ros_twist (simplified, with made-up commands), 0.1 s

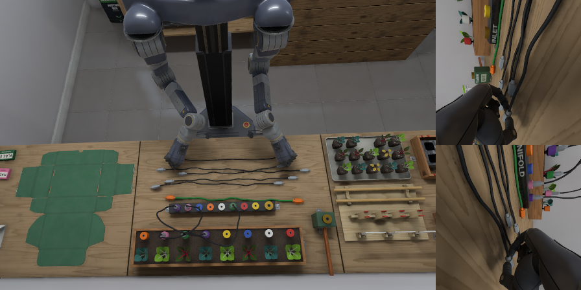R 373 -214 18, -7 -68 -73, 100 -2 -7, 3, tips 18 34 106, 18 59 108, 7 45 63, -10 42 56, -22 42 51. L 382 326 18, -5 68 -73, -100 0 7, 2, tips 18 -35 106, 20 -59 108, 7 -45 63, -10 -42 56, -22 -42 51. Base. Camera 760 55 1143, -37 -4 -93, 2 100 -5

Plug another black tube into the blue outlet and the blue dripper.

right_twist: {linear: {x: -0.002, y: 0.021, z: 0.067}, angular: {x: 0.54, y: 0.00, z: -0.03}}
right_gripper: {position: 0.000}
right_thumb: {thumb_x: 0.000, thumb_y: 0.000, thumb_z: 0.000}
right_index: {index_x: 0.000, index_y: 0.000, index_z: 0.000}
right_middle: {middle_x: 0.000, middle_y: 0.000, middle_z: 0.000}
right_ring: {ring_x: 0.000, ring_y: 0.000, ring_z: 0.000}
right_little: {little_x: 0.000, little_y: 0.000, little_z: 0.000}
left_twist: {linear: {x: 0.004, y: -0.019, z: 0.065}, angular: {x: -0.54, y: -0.01, z: 0.05}}
left_gripper: {position: 0.000}
left_thumb: {thumb_x: 0.000, thumb_y: 0.014, thumb_z: 0.010}
left_index: {index_x: -0.003, index_y: -0.014, index_z: 0.010}
left_middle: {middle_x: 0.000, middle_y: 0.000, middle_z: 0.000}
left_ring: {ring_x: 0.000, ring_y: 0.000, ring_z: 0.000}
left_little: {little_x: 0.000, little_y: 0.000, little_z: 0.000}
cmd_vel: {linear: {x: 0.000, y: 0.000}, angular: {z: 0.00}}
